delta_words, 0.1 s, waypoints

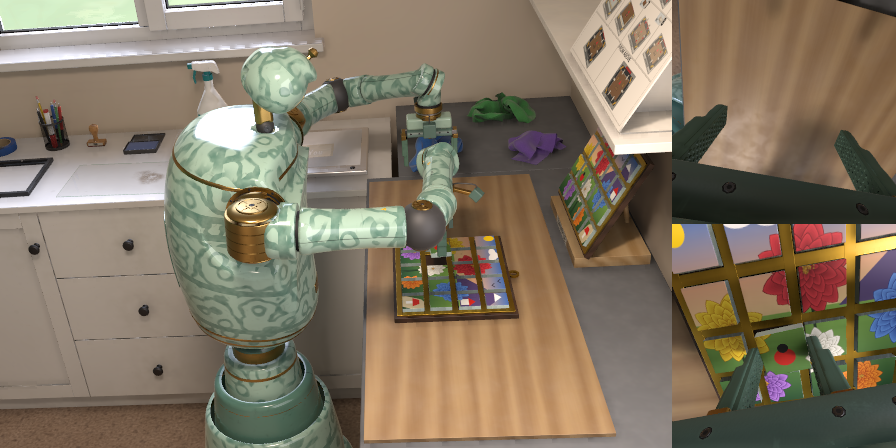R 156 1028 1663, 1 100 -1, 2 -1 -100, 46. L 164 964 1977, 0 100 -2, 100 0 -5, 110. Base. Camera 1099, -4 50 87, 100 8 0

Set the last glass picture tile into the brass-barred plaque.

R left 9 down 2 away 13 cw 3 close 2 L right 5 up 1 away 23 tipaway 1 B500500500
